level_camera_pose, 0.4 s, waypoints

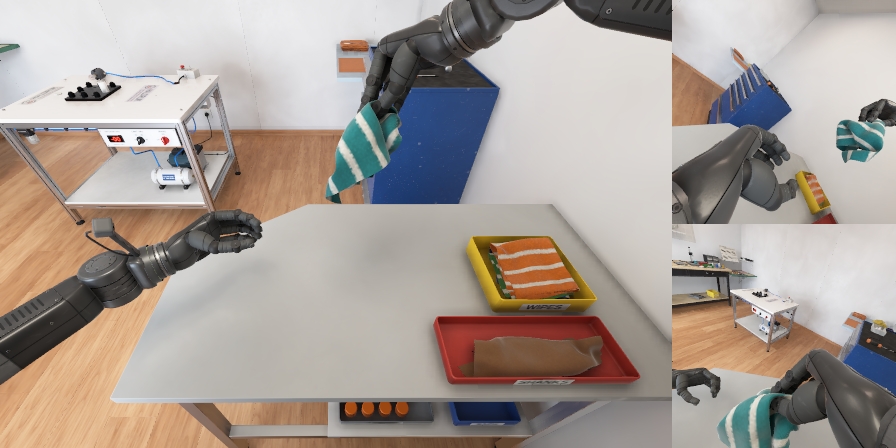R 50 173 428, -43 90 -7, -35 -10 93, 1, tips 16 34 126, 25 47 125, 4 52 126, -13 48 122, -28 49 110. L -152 373 373, 100 2 -9, -9 3 -100, 28, tips 15 -27 124, 21 -70 125, 4 -70 125, -12 -69 122, -27 -71 109. Base. Head 0 40. Camera 574, 0 68 73, 100 0 0
R513543357457590493465490593001t500500500i500500500m500500500r500500500l500500500 L462593343600502491491503400028t500500500i500500500m500500500r500500500l500500500 B500500500 E500500

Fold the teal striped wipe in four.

R514543357455589504482487598000t502528489i495490496m500492497l500501500 L465591345599494492491489401026t500501500i500501500m500503500l500501500
